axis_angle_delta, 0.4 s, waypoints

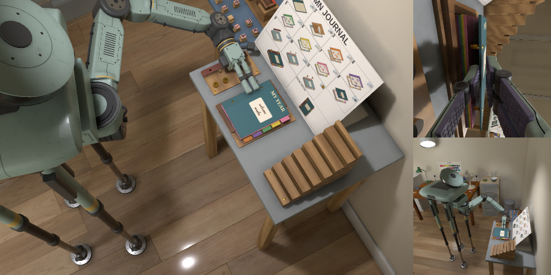R 677 113 824, 25 -95 -18, 4 -17 98, 11. Base. Camera 425 -567 2198, 5 37 -93, 98 -22 -3

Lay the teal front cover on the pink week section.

position: -0.2 0.8 0.5; rotation: 0.75 -0.31 0.58 0.1; gripper: 1.2
base: 0.0 0.0 0.0
